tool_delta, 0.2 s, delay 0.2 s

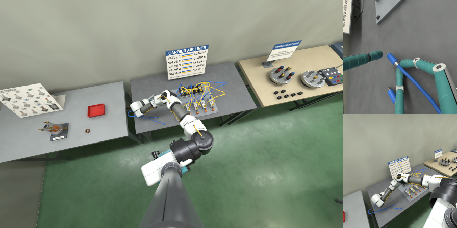R -167 1121 604, 52 62 59, -41 79 -46, 26, tips 0 -44 200, 6 3 199, -6 4 200. Base. Head -28 69. Camera 1139, 0 93 36, 100 0 0

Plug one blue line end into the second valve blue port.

R500500500500500500491t500512502i499500500m501500500 B500500500
